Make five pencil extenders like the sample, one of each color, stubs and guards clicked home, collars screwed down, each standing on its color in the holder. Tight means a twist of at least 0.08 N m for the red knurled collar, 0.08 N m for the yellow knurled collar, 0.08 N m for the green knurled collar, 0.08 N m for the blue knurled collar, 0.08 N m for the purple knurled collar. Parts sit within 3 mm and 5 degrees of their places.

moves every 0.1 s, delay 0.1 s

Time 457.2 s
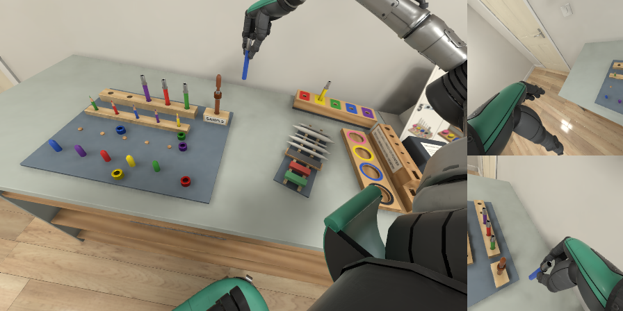C549 R519547384485599494455498589002t515534624i516557626m507545563r490543556l478542551e595525307 L384482273500600500575499434096t515512623i521394624m504394625r487393622l472396602e390494202 E468539

R555500504499511499500
R555500504499511500500
R555500505500511500500
R555500505500511499500
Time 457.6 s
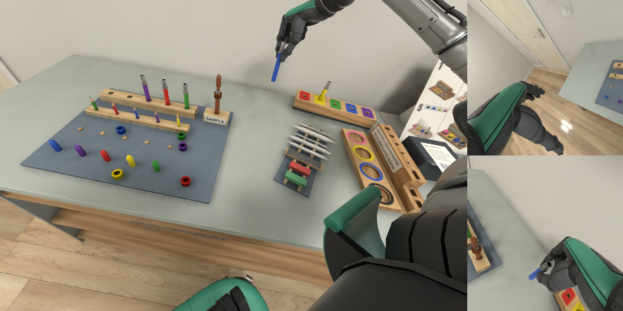C549 R543547386484599496470499596002t515534624i516557626m507545563r490543556l478542551e603529299 L384482273500600500575499434096t515512623i521394624m504394625r487393622l472396602e390494202 E468539

R555499505500511499500
R555500505500511500500
R555500505500511500500
R554501505500511500500
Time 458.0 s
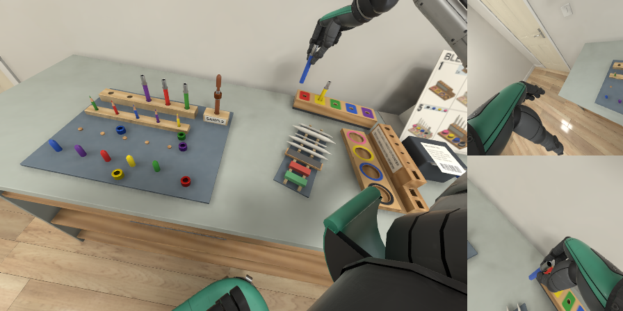C549 R566547389483599499486499599002t515534624i516557626m507545563r490543556l478542551e608532292 L384482273500600500575500434096t515512623i521394624m504394625r487393622l472396602e390494202 E468539

R554500505500511499500e506506491
R555500505500511499500e505506494
R555500505500511500500e504504495
R555500505500511500500e503501496
